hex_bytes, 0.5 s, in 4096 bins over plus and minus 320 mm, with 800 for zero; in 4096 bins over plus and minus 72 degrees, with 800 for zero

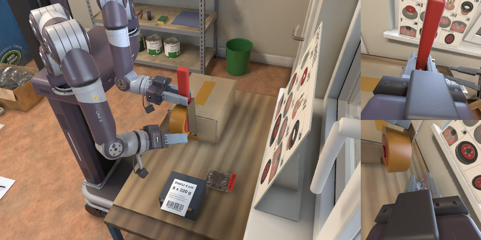R -42 674 623, 79 42 44, 61 -64 -47, 28. L -17 620 754, 91 7 -40, -40 -4 -92, 26. Base. Camera 896, -4 69 72, 100 6 0

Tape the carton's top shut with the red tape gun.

803800802800800800B468007FC801800800800D25800800800
